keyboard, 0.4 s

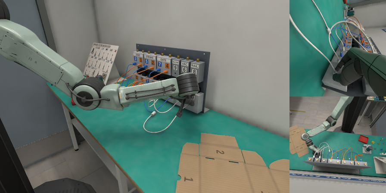R 192 373 736, 62 65 44, -58 0 82, 3, tips 19 41 149, 21 71 150, 8 54 76, -14 52 68. Base. Camera 1194, -2 41 91, 100 5 0

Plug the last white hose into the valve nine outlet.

> w1 z8 thumb 0 -5 0 index -1 8 0 middle 0 0 7 ring 0 -1 6
